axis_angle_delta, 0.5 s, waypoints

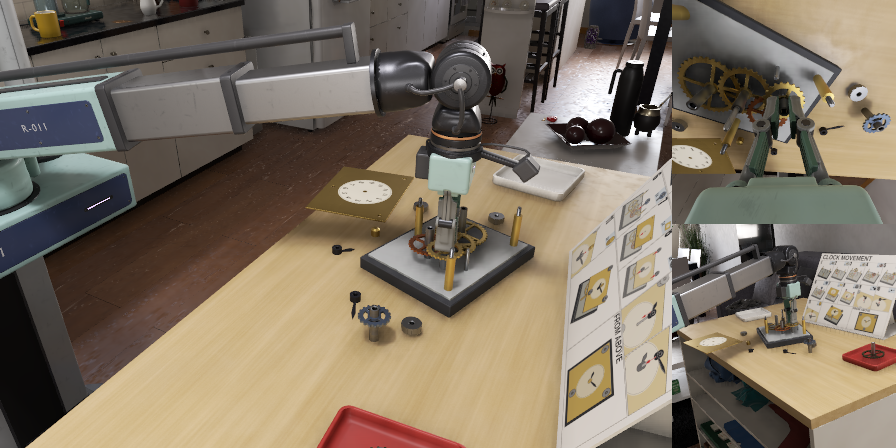R 790 216 80, 0 0 -100, 18 -98 0, 11. Base. Camera 996 -444 489, -44 75 -50, 87 50 -1

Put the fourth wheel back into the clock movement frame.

position: 0.0 0.0 -0.3; gripper: 2.7
base: 0.0 0.0 0.0
